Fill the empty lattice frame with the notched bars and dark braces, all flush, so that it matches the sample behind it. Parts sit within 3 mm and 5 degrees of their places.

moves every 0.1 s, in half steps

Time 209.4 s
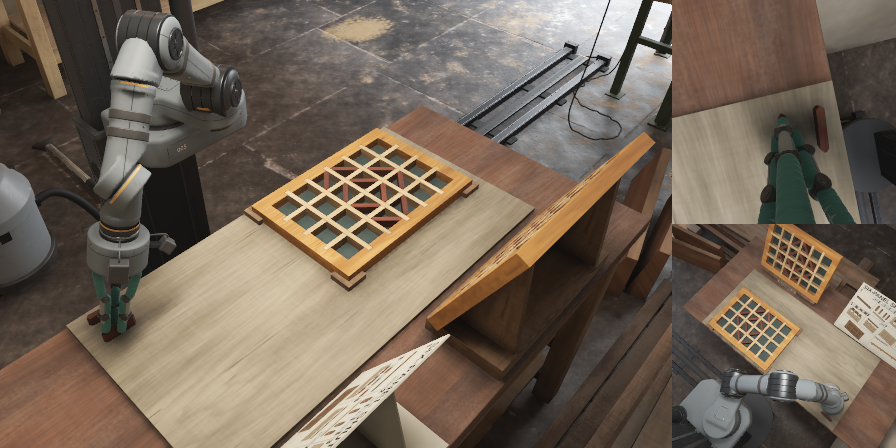C544 R404728423478595477405485526015e429620483

hold
hold
R500500500500500500504
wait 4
R500490500
R500478500
R500462502
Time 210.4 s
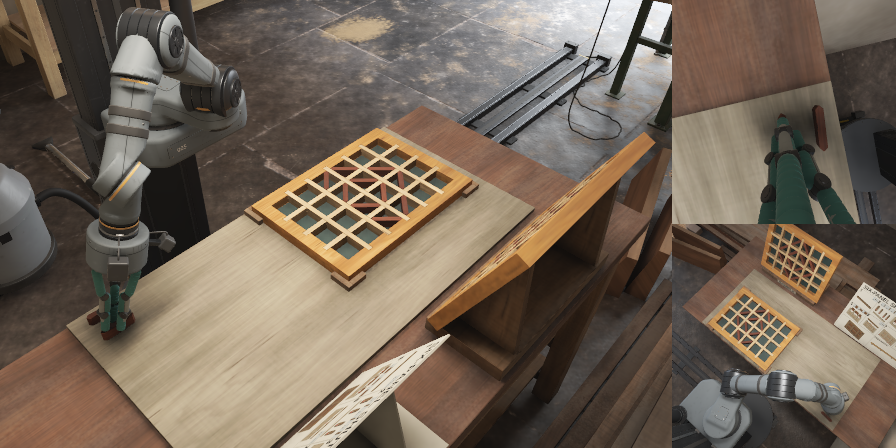C544 R404727423478595477405485526015e429619484

R504450504
R521456514500504500500
R543470526500508500500
R566484542502510500500
R581492555502514500500
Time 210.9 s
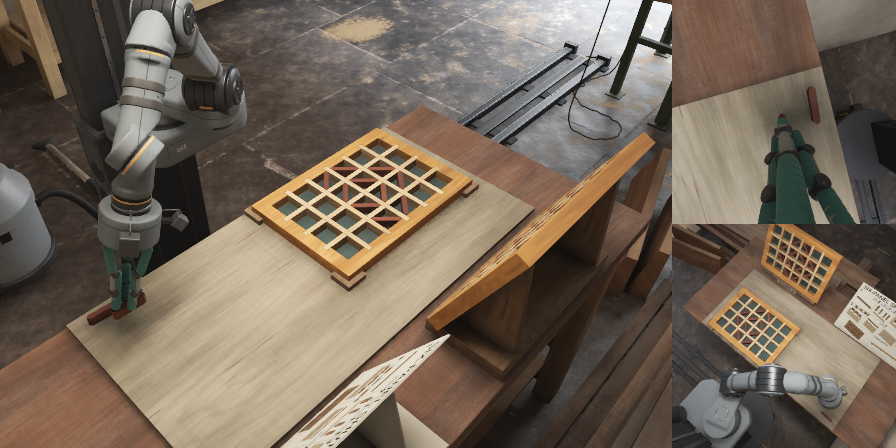C544 R413717429478595478406485531015e435613492

R590496560502518498500
R592500564502520498500
R592500562502520498500
R592502562502520498500
R594500562502522498500
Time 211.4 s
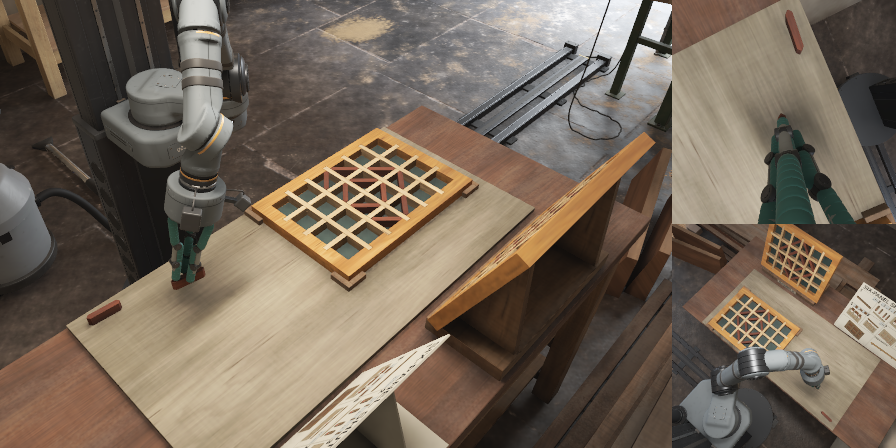C544 R437716445475595483413486547015e449611505

R594500564502522498500
R594500564504522498500
R594502562504524496500
R594502560502524496500
R592502562502522496500
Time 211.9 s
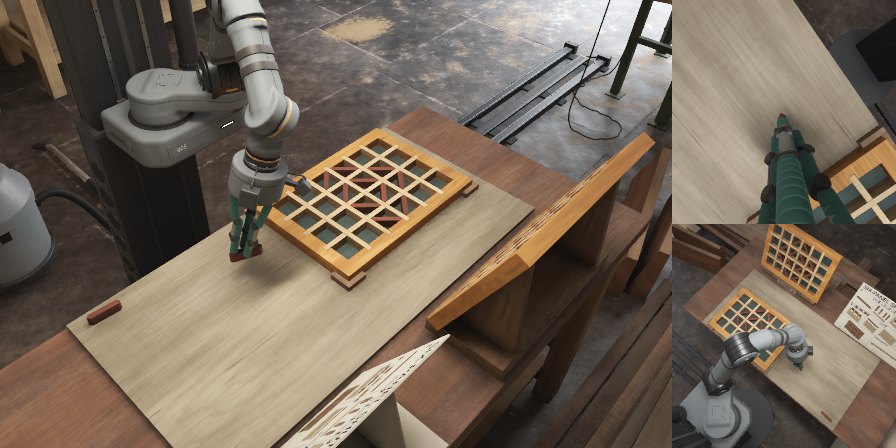C544 R460716461474596489424487563015e461612514

R592500562502522498500e543514532
R592500562502522498500
R594502564502522498500
R592502562502520496500
R592500560502518496500
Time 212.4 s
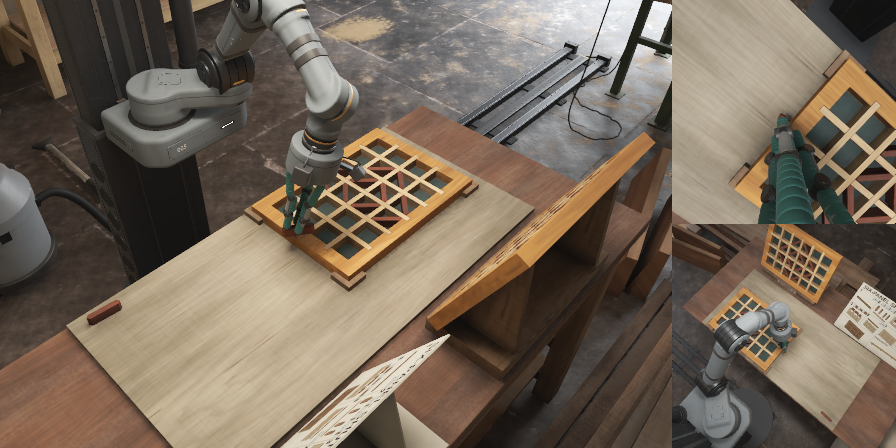C544 R487716480474597495439488579015e473616521

R592500560502518496500
R583504555500514498500
R573508548500512498500
R553512535502508498500
R536514525502504498500
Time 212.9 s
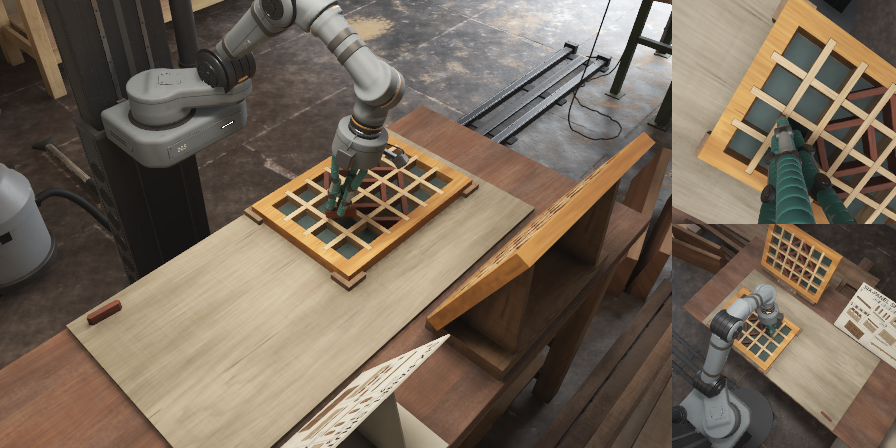C544 R507717493475597498449488585015e484621526

R519512512
R509510505
hold
hold
hold
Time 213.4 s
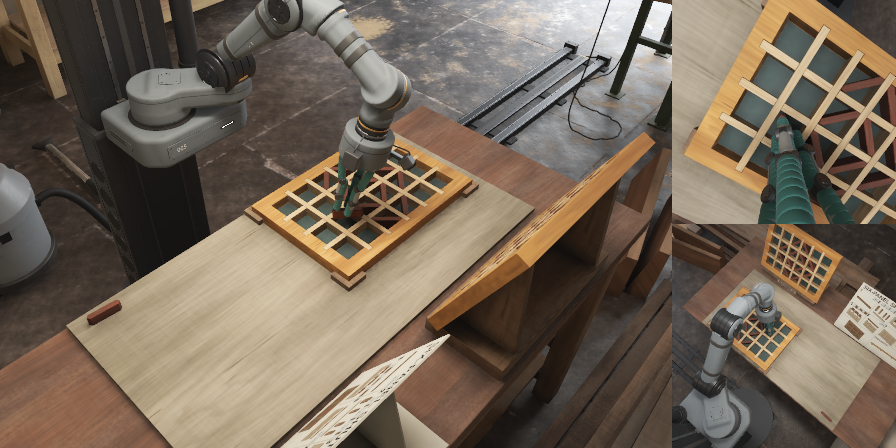C544 R511720495476597499450488586015e486622526

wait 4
R500502500
R500508500
R498510500
R494508501
R494506501
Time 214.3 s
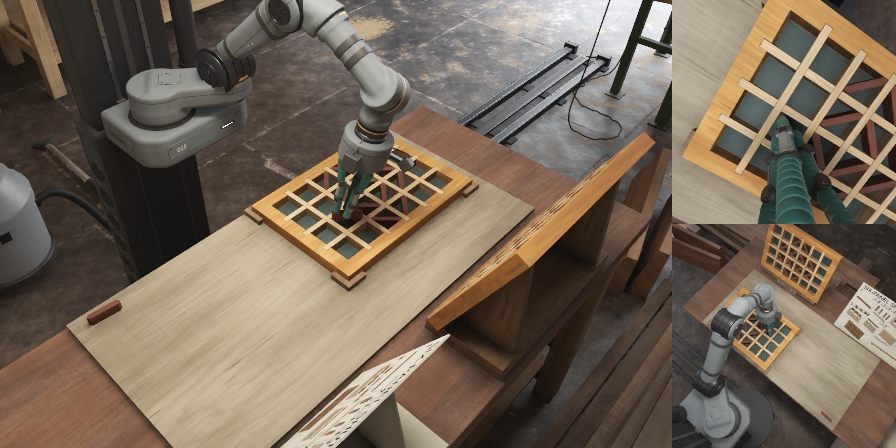C544 R510721495476597499450488586015e486623526

R496508500
R500508500500502502500
R504510500499502506500
R504510500499500508500
R504510500501498508500
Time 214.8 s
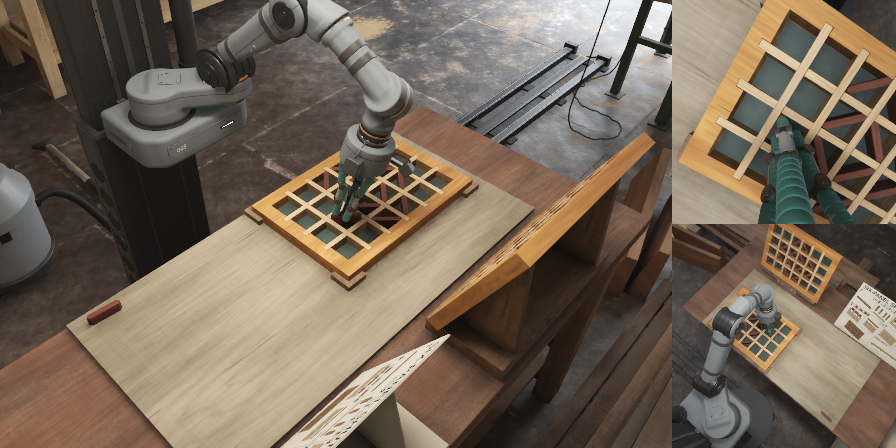C544 R510724495472596499451487586015e488625525

R502510500501500506500
R502510500500500504500
R500510500500500502500
R500510500
R500506500
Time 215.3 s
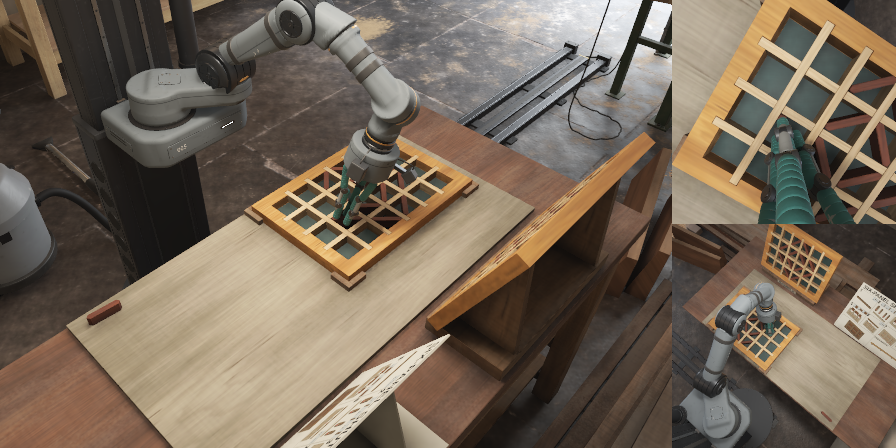C544 R511726495469595499452485586015e491628524

hold
hold
R500500500500500502514
R500500500500500502506
hold
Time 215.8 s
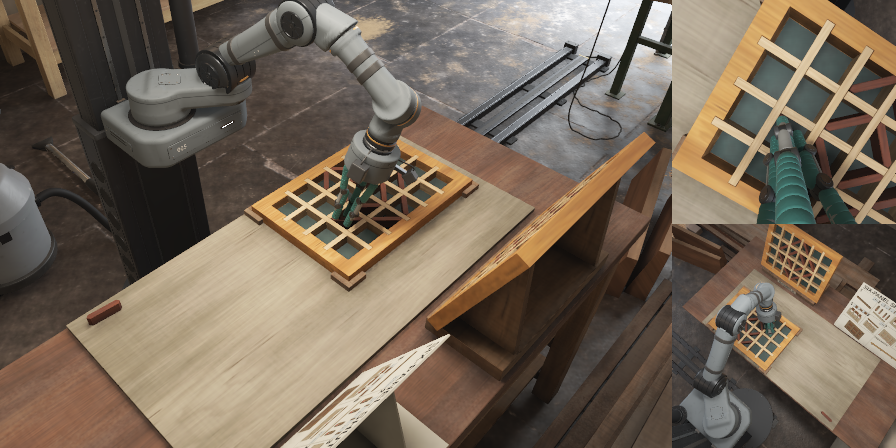C544 R511727495468595499452484586021e492628524

hold
hold
hold
R500492500
R498482498
R483474491500498500500
